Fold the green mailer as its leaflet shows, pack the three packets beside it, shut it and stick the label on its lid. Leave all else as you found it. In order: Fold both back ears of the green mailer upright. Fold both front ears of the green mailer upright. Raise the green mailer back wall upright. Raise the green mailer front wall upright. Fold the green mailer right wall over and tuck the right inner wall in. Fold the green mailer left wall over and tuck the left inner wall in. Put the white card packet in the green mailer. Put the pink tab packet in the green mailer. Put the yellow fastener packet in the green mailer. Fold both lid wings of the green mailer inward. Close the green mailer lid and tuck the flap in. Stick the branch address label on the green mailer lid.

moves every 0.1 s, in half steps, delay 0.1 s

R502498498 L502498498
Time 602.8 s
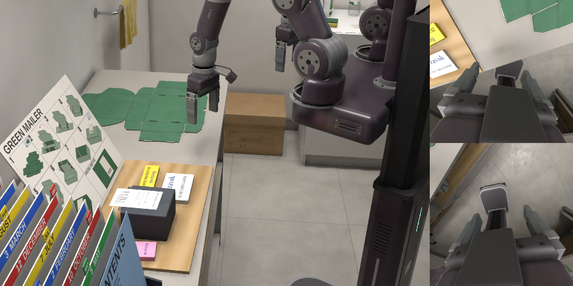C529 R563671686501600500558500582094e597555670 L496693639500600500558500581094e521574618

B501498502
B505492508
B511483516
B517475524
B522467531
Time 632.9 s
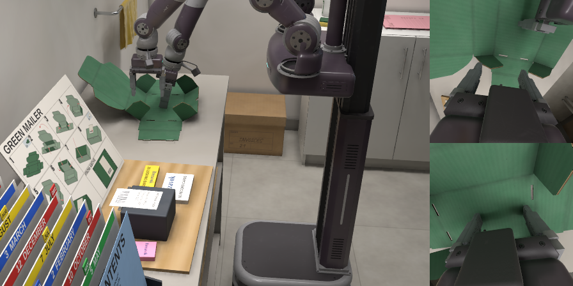C529 R460722725479598500498500600093e508607736 L448698688498600502600502500082e502596675

L482498498
L496500499502500502500
hold
hold
hold
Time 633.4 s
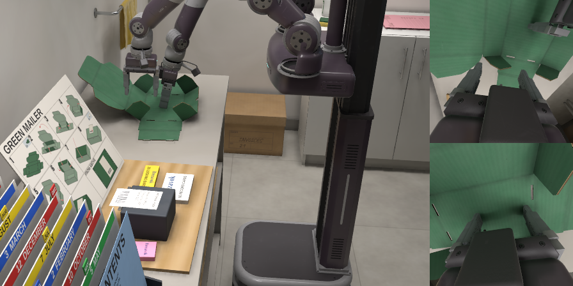C529 R460722725479598500498500600093e508607736 L444698688496600502600504501082e500598675

hold
hold
hold
L496500499
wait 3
L500518500
L500538500
L498546500
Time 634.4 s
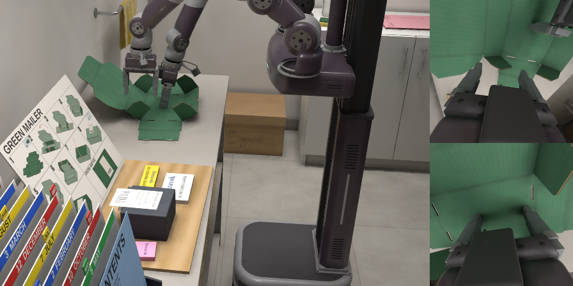C529 R460722725479598500498500600093e508607736 L444699688496600502600504501082e499599675

L498542500500500500496
L512528501499500496500
L524512503500500492494
L532498503500500490500
L538494503501500486503
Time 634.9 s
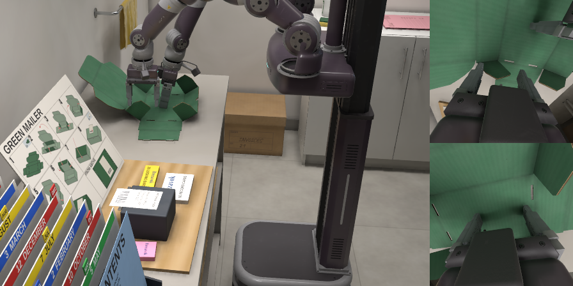C529 R460722725479598500498500600093e508607736 L446707689499600502600501501077e497604676

L540496503501500480500
L540498505501500476515
L548500507501496476500
L556500505501494478500
L554504504502492482500
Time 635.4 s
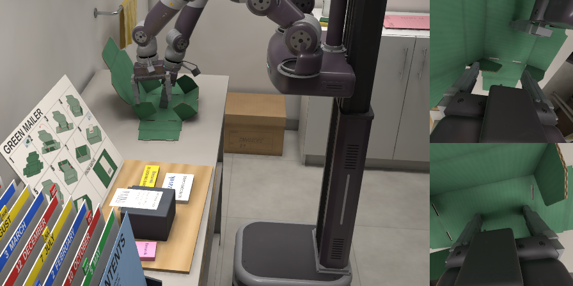C529 R460722725479598500498500600093e508607736 L456704690513599502599487502094e499601677

L544504504501492486500
L536508502500494490500
L529512500
L520516501
R502520500 L516520500502500492500
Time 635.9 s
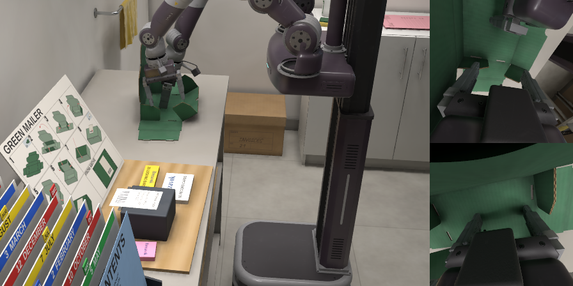C529 R460722725479598500498500600093e508607736 L466705691520598503598480508094e501599677

R502496500 L515520499
R508466502504500499460 L515516499500500490500
R538434506502500492460
R575424513500500484460
R603444517499500477460
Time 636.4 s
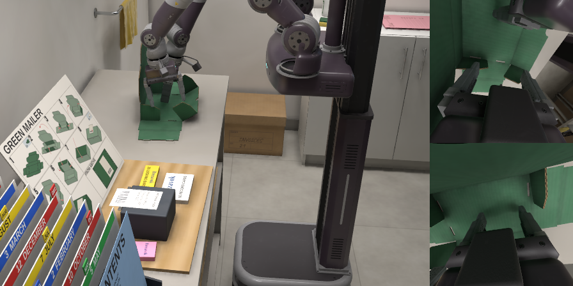C529 R463716725482598501498499600058e511601736 L466706691519598503598480508094e501598677

R616472520499500475460
R620490523500500473476
R616502524499500475500
R586540517498500481500
R547574509499500487500
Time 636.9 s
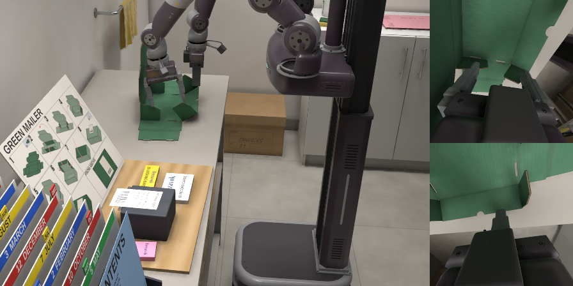C529 R492708731502600500498500600000e521588740 L466706691519598503598481508094e501598677

R507560504 L513516499
R483524502
R473490500
R475476501
R471470500
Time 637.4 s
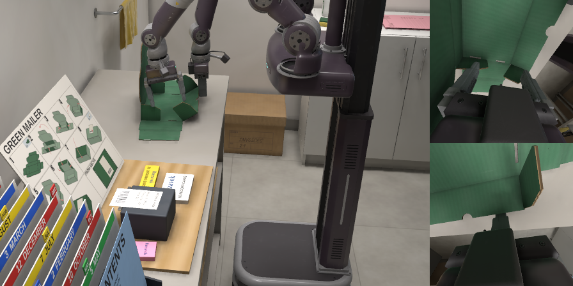C529 R495718732508600500498500600000e515596739 L466706691519598503598481508094e501598677

R470472497
R468478487
R465484474
R464488467
R466492468
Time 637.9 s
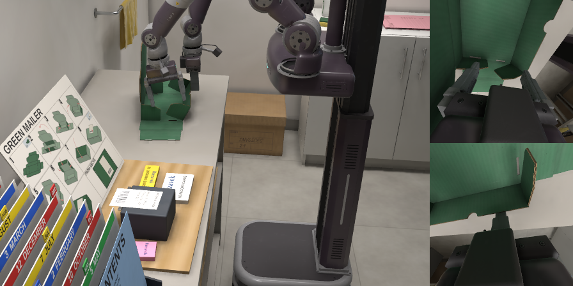C529 R487712730508600500498500600000e515594739 L467706691519598503598481508094e501598677

R478496479
R488498489
R495498497500500502500
hold
hold
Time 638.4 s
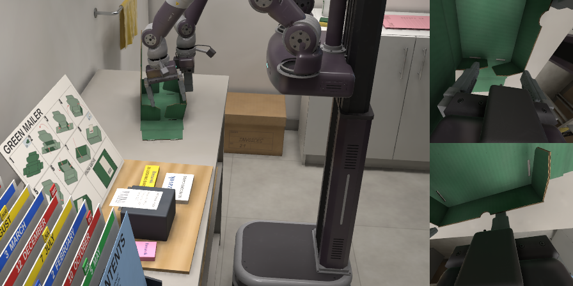C529 R483712726508600500499500600000e514595737 L467706691519598503598480508094e501598677

L509520498500502500500
R498498498 L505524497500504510491
L499526496499504512500
L497524495498502510488
L497522497499500506500
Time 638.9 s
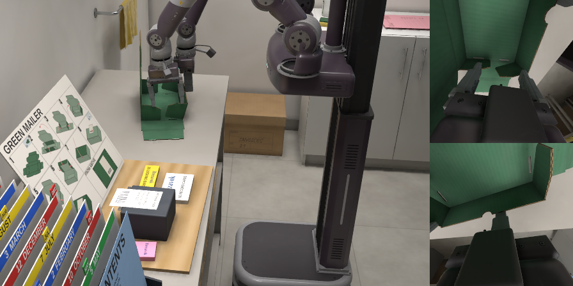C529 R483712726507600500499500600000e514595737 L466707691509600503599490506083e503596677

L500522498501496504493
L500524500501494504500
L504522501500494502500
hold
L506522501500496500500
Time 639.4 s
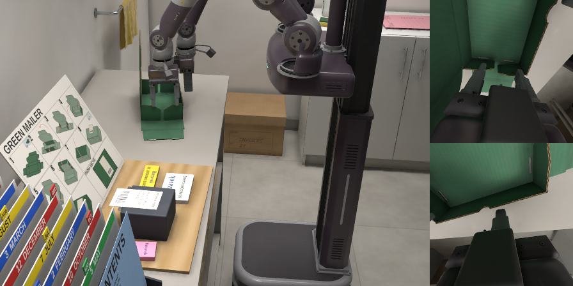C529 R483711725507600500498500600000e514595737 L464708690504600502600496509065e503596678

hold
L506522501500498502497
hold
hold
hold
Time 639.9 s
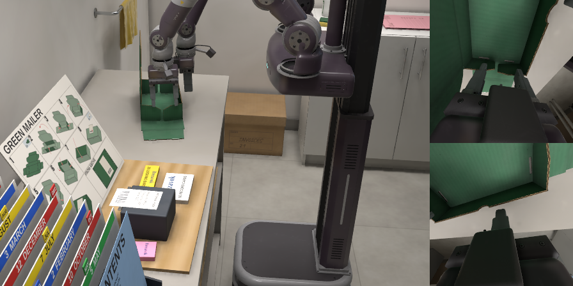C529 R482711726507600500498500600000e514595737 L463708690503600502600497509062e503596678

hold
R507498543500498502500
R510496584499496504500
R501498603501496506500
R489502602501496506500
R476504599501496506500
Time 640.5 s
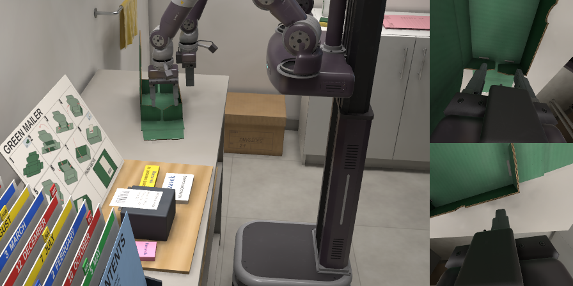C529 R483711739504600500496501600000e514593746 L463708690503600502600497509062e504596678

R464506596501494506500
R455508592503494507500
R446508586503496507500
R437508580501496506500
R430510574501496506500
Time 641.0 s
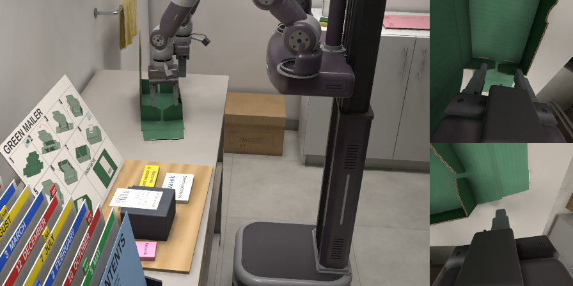C529 R475713761500600499492501600000e511596761 L463708690503600501600497509062e504596678

R426510572503496507500
R427514568503496507500
R433530551501496506500
R443546532501496506500
R465536517501498504500
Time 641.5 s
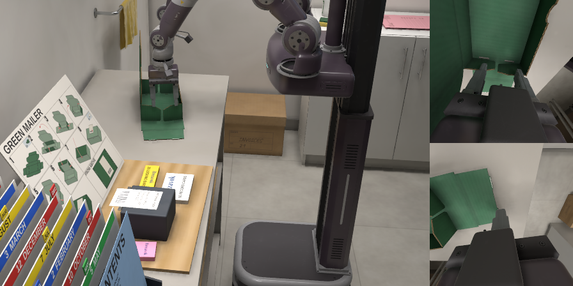C529 R455718780495600499488501599000e504608771 L463708690503600501600497509062e504596678

R487514505
hold
hold
hold
hold
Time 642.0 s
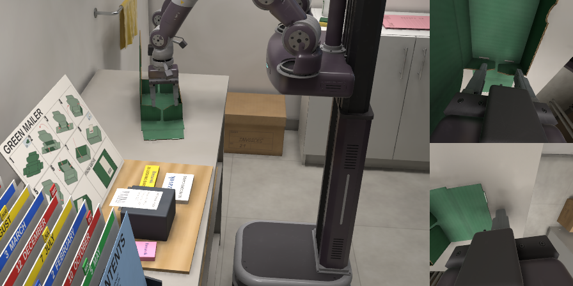C529 R450722782493600499487500599000e501615772 L463708690503600501600497510062e504596678

hold
R500498500
R498498500
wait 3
R499506487
R495512476
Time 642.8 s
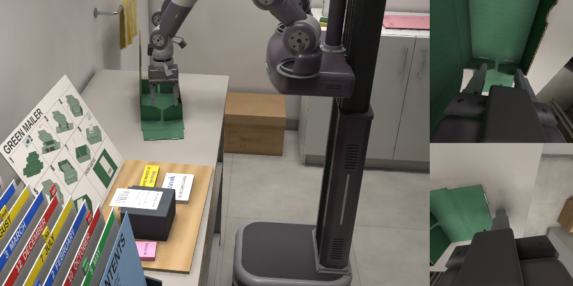C529 R450722782493600499487500599000e501615772 L463708690503600501600497510062e504596678

R497510475
R501504478
R504502482
R503498488
R502490490
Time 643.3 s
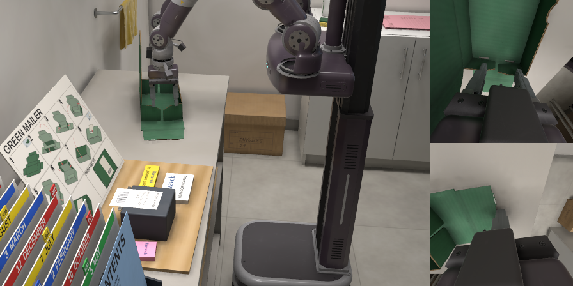C529 R449723778493600500487499599000e501615769 L463708690503600501599497510062e504596678

R504480491
R505468487
R504462482496500499500
R505458477492500498500
R507460471486500497500
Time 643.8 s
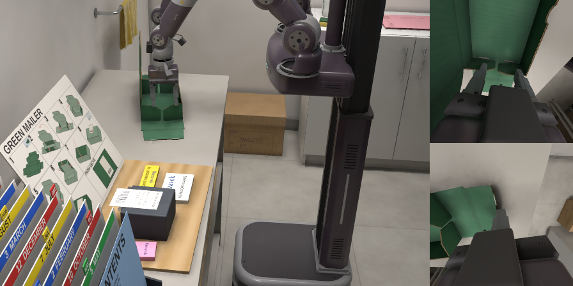C529 R449717776493600499486500599000e502610768 L463708690503600501599497510062e504596678

R509466461478500497500
R508474455472500496500
R509488451470500497500
R509506453469500499500
R506526466476500499500
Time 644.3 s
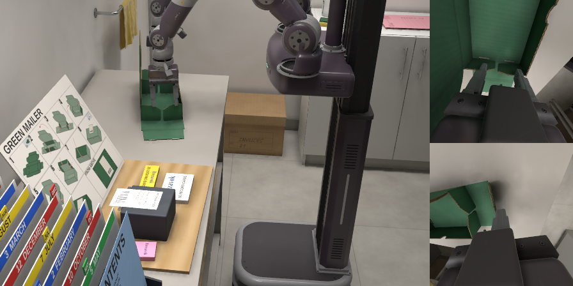C529 R451710766495598479487520597000e504606769 L463708690503600502599497510062e504596678

R501542486486500499500
R500546502
R500540510
R501532506
R500522500
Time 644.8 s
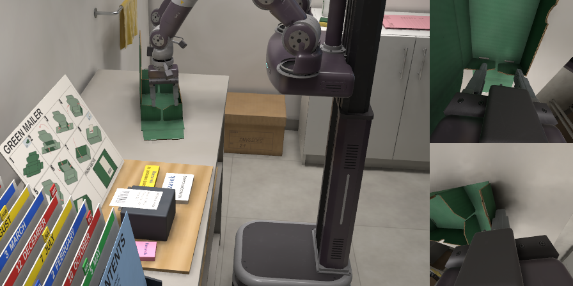C529 R451720765496595470487529595000e502614772 L463708690503600501599497510062e504596678

R502510492
R503502488
R503490488
R502480490
R502470490
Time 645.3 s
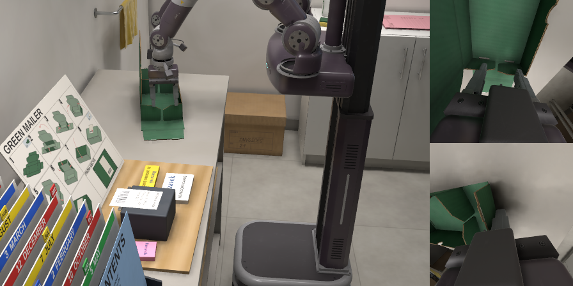C529 R451721763495595470487529595000e501616771 L463708690503600501599497510062e504596678

R503464486
R505460479504500501500
R505460470510500502500
R506462462516500502500
R507468461516500502500
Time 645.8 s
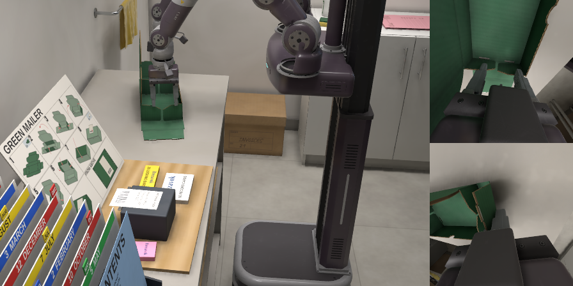C529 R452711759494597475487524596000e504607767 L463708690503600501599497510062e504596678

R504480472510500500500
hold
hold
hold
R501486496491500502500
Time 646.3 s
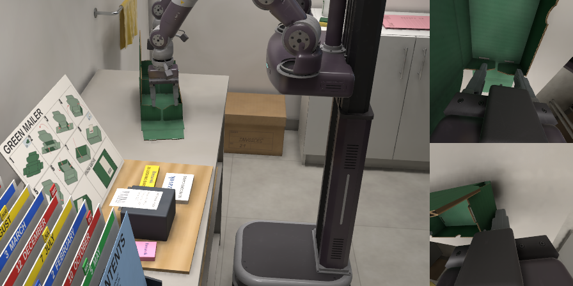C529 R453708754494598482487517598000e505602761 L463708690503600502599497510062e504596678

R501478494483500502540
R501484494474500498540
R502500492466500496540
R502516490464500498521
R503524486467502499500
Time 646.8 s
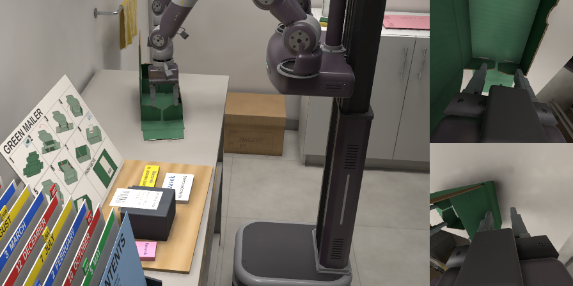C529 R453706753494594465487534593039e505603766 L463708690503600502599497510062e504596678

R504514474487502501500
R506506462508500502500
R506498454520500502500
R507496452524500503500
R509500449524500503500
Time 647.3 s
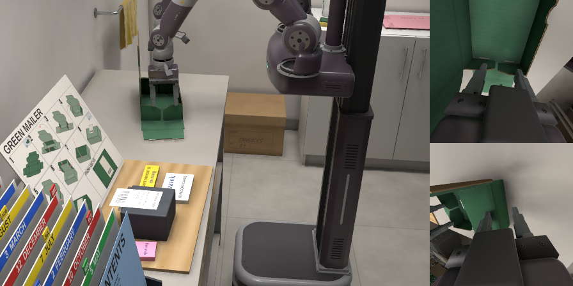C529 R454707746493591460487539591046e505605765 L463708691503600501599497510062e504596678

R508502455520500502500
R504502472512500501500
hold
hold
hold
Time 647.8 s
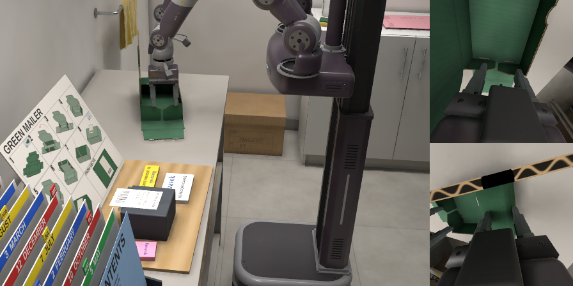C529 R455707738492595471487528595048e506601756 L463708691503600502599497510062e504596678

R497510497510504512500
R493518494519506525497
R493524496527506533500
R491530496531504534495
R488528497523502534500
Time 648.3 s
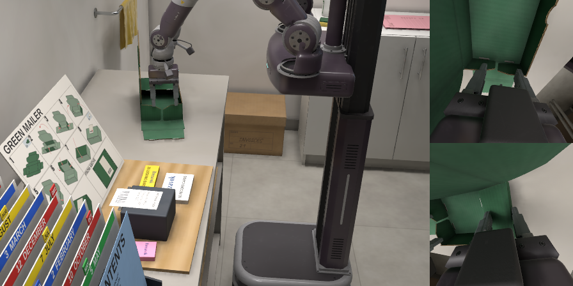C529 R453711739474596487487510599043e509599751 L463708691502600502599497510062e504596678

R484520496509502533492
R485516501502502529500
R488522499498500526500
R489524502497500524489 L506522499500498498500
R490516506498500528500 L506518499500496500500
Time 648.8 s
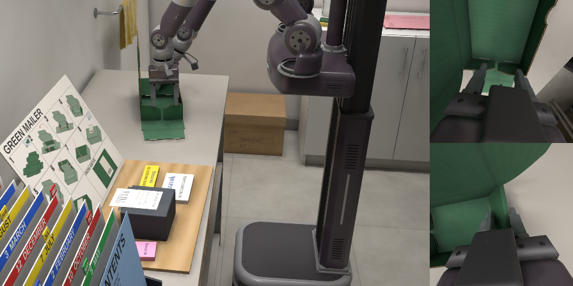C529 R450715740448585494487499599031e519608749 L464708691503600502599497510063e503596678

R493514505500500529490e540548505 L506516499502494502500e499508504
R494510507506500520500e502514498 L506514499501494504500e502502502
R497508503508498508479e493500496 L506512499501494504500e500500502
R501506506e491498496 L506512501502496502503e500502502
R501506504504502501497e490498498
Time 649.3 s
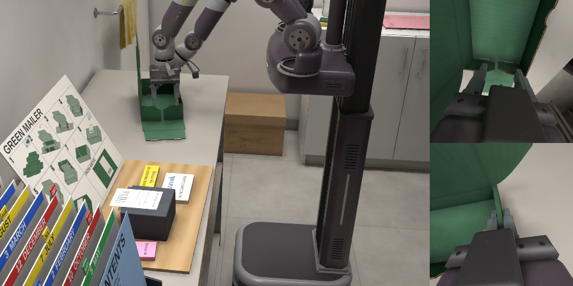C529 R448717742436577495485494599014e529618750 L464708690501600502599499513061e504595678

Re492500498
hold
hold
hold
hold
R502512500
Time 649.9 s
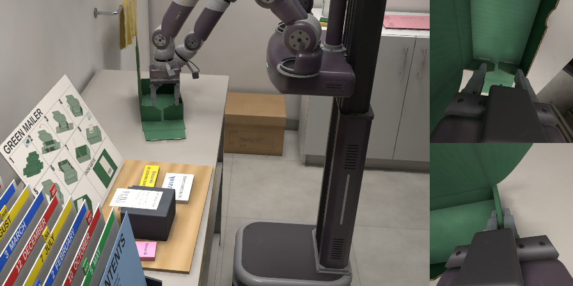C529 R448717742436577496486493599015e528618750 L464708690501600502599499513064e504595678

R502522498e485508495
R504528499e480510496 Le499506504
R504532499502502500504e482516496
R504530499e484518496
R504534499e482520496
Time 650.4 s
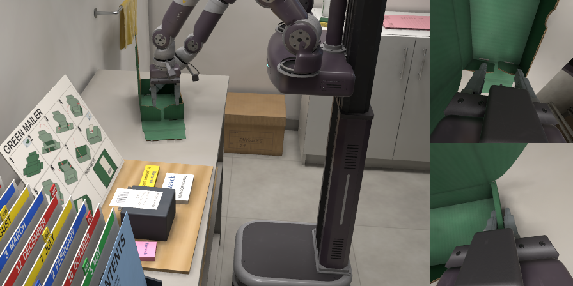C529 R448719742436577496486494599016e526619750 L464707691501600502599499513064e504595678

R502532498e487518495
Re493520496
R502528500501502504500
hold
hold
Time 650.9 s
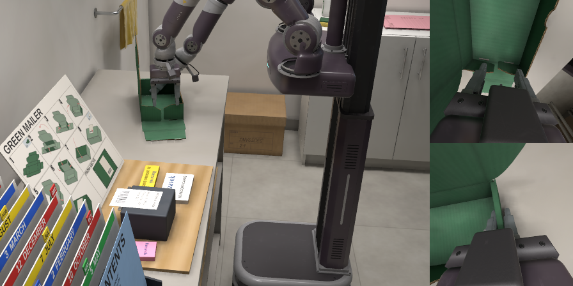C529 R449720742437578496486494599015e524619749 L464707690501600502599499514063e505595678

R502526498
L502510500
R502518498e493510496 L502496500e500504502
R502512498 L503482495499496504460
R502504498 L505472468500478510460
R504500499 L509474441500456516460
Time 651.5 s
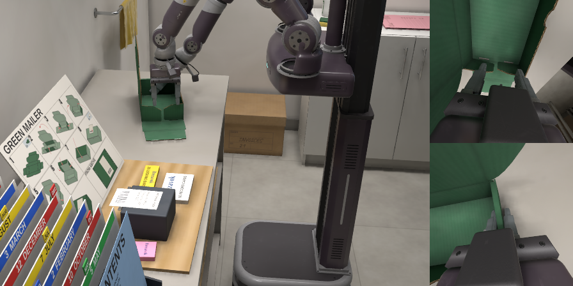C529 R449720742438578496486494599015e524618749 L464706690500600502599499515057e506594677

R520498501501508506500 L507488424503438515473
R538498504501516504500 L502500420504430511500
R552502508503522503500 L501510422505426505500
R557502509503524503500 L499516424505424503500
R556504508502522502500 L498524428506424499500
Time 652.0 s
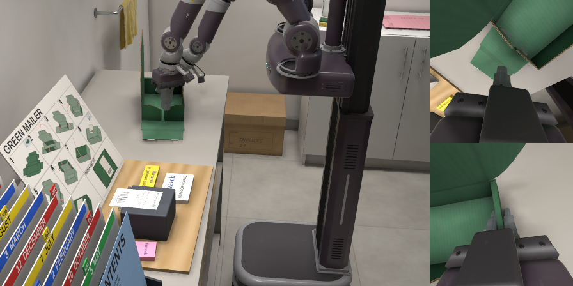C529 R455720742436577502496494600015e526615747 L465704672489599501577508564000e510588667

R546504506502518502500 L495528429505426495500
R528510504504512501506 L493530431505426495500
R510516502504504501500e482508488 L494536437505430495500
R505522503 L496554456505450497500
R506524501 L497568477502472498500
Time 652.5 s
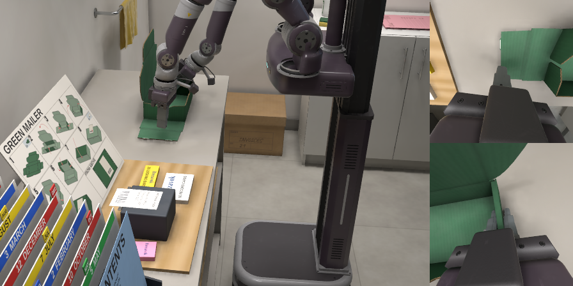C529 R464720743438578510509494599015e527611744 L463712653492600501519501598000e505595656

R508524502 L502548492500488500500
hold
L500500502
hold
hold
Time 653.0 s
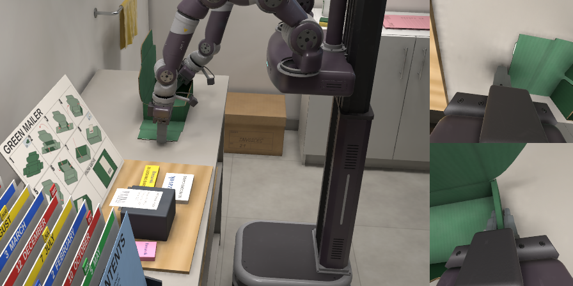C529 R464720743439578510509494599015e526611744 L463721650493600501506500600000e501603653

hold
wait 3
L502498502
hold
hold
hold
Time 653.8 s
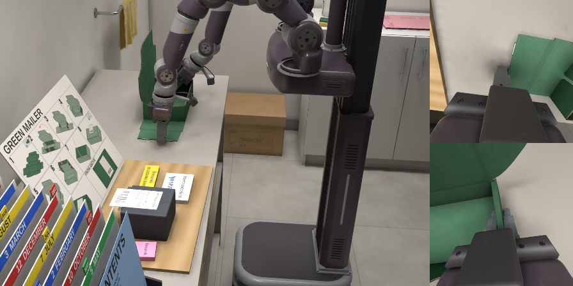C529 R464720743439578510509494599015e526611744 L463721651492600501506500600000e501602654

L491506502500502500500
L484514507500504500500
L487510513
L498504518
L500502516
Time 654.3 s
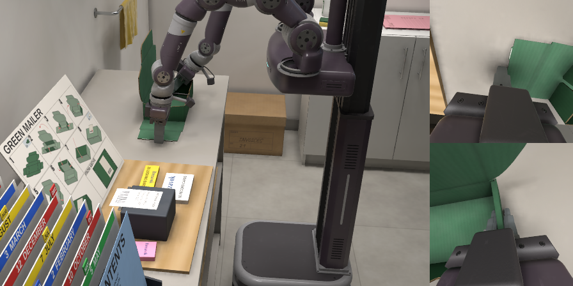C529 R464720743439579510509494599015e526611744 L461722652493600500508500600000e499604654

R506522501 L501498513
L502490511
L501480513
L503470515
L502462519
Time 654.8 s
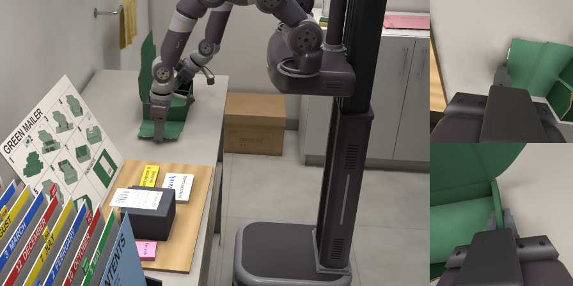C529 R464720743439579510509494599015e526611745 L461720653492600500508501600000e500603656

L503460523508500500500
L504462530515500499500
L504468538521500497500
L504474546528500496500
L505488550529500498500
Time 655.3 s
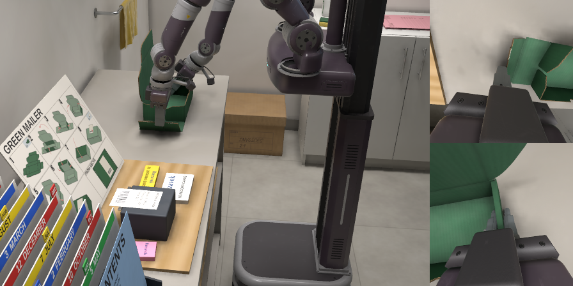C529 R464720743439579510509494599015e526611744 L461710660494599510508490599000e504595657

L505504548529498500500
L503526533522498501500
L501542515516500502500
L500546498
L501540488
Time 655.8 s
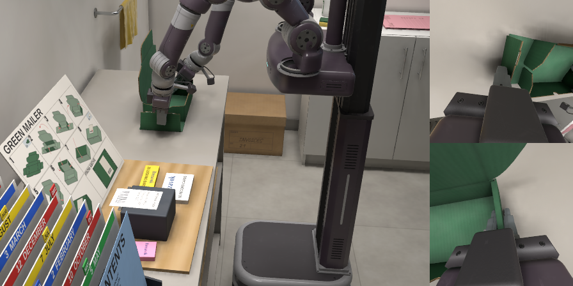C529 R464720743439579510509494599015e526611744 L462715668493595529508471595000e503600655

L500530492
L500524500
L500512508
L501502513
L501490513
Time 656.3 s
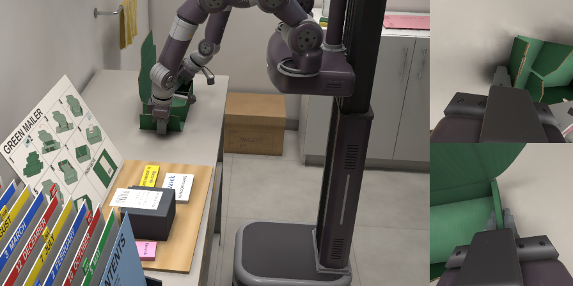C529 R464720743439579510509494599015e526611744 L462721667493595530508471595000e501606653

L502480509
L501470513
L502464517
L503462525496500499500
L503462531490500500500
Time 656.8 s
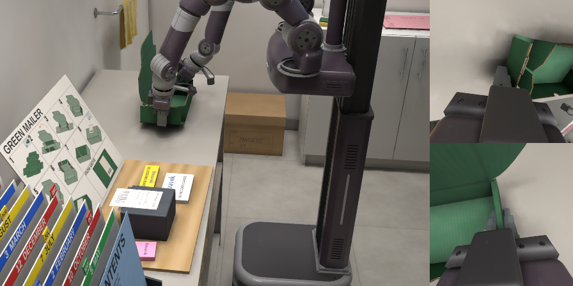C529 R464720743439579510509494599015e526611744 L462714669493596529508472596000e503601655

L501464539485500501500
L501470541485500503500
L500484529491500502500
L499496514
L499502504500500500500
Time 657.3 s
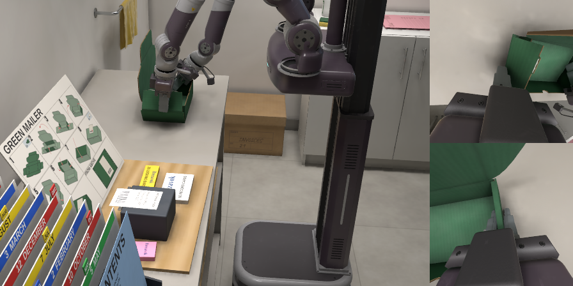C529 R464720743439579510509494599015e526611744 L463706677492598518508483598000e506592664

hold
hold
L499492504508498502500
L501482506516498502540
L500488508527500500540
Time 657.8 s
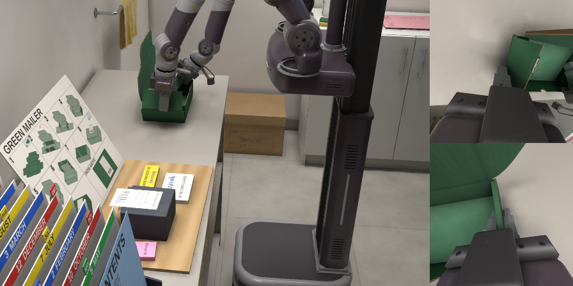C529 R464720743439579510509494599015e526611744 L463705677492597521508479598000e506592663

L502500511533500497540
L501516513537500498521
L501524515533498501500
L501516523512498503500
L503506533491500502500
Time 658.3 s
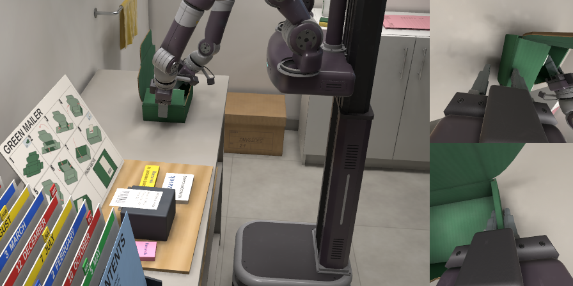C529 R464720743439579510509494599015e526611744 L463707680492588548507453588049e506598656

L502502544479500501500
L502500546475500501500
L504502548477500503500
L503502542479500503500
L502500527
